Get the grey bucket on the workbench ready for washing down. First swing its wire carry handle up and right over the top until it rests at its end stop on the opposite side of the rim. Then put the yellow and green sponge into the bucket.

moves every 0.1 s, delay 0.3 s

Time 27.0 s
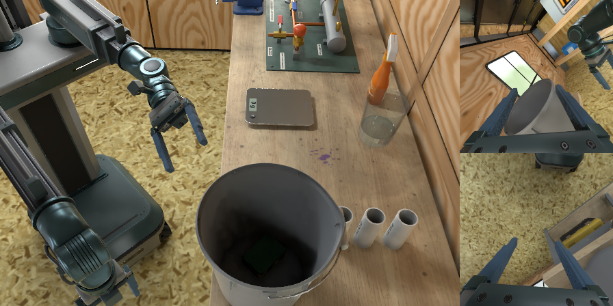C550 R438712323500600500574500568080e420649341 L476651374536503407425561473080e435649451

hold
hold
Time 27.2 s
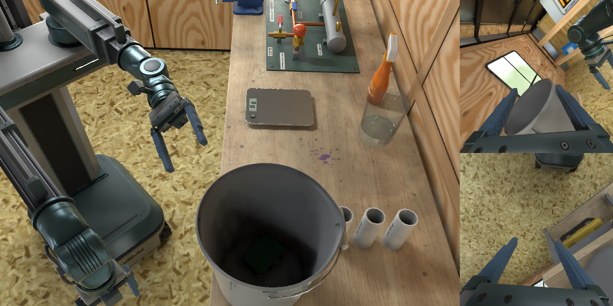C550 R438712323500600500574500568080e420649341 L476651374536503407425561473080e435649451

done
